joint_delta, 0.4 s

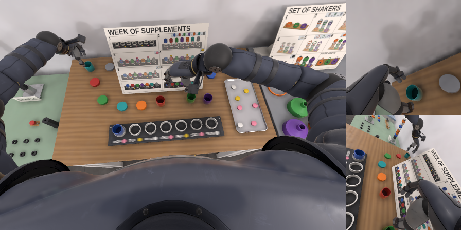R joints 49 44 -68 124 50 -63 19, 422 -57 175, 1 0 -100, 57 82 0, 59, tips 15 10 125, 24 83 125, 6 84 126, -10 40 66, -21 39 59. L joints 60 44 -73 57 53 -42 36, 689 402 85, 0 0 -100, -98 -20 0, 58, tips 15 -10 124, 24 -83 125, 6 -83 125, -10 -40 66, -22 -39 60. Torso joints 810. Base. Head -6 69. Camera 107 -6 675, 36 -4 -93, -10 -100 0

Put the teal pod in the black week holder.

R495629546461615573403501t500500500i500500500m500500500r500500500l500500499 L493484501474488513506501t500500500i500500500m500500500r499500500l500500500 B500500500 E500500
